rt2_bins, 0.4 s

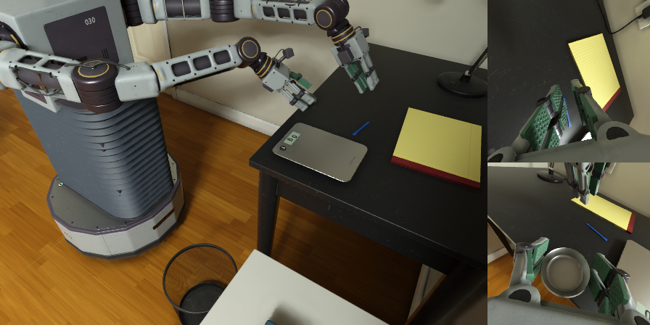R 750 286 810, 71 42 -57, 49 -87 -3, 77. L 905 376 860, 62 9 -78, 79 -8 61, 20. Camera 1074 -563 1335, -40 62 -67, 84 55 1

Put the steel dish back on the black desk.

0 138 133 109 126 124 129 24 128 128 128 128 128 128 209
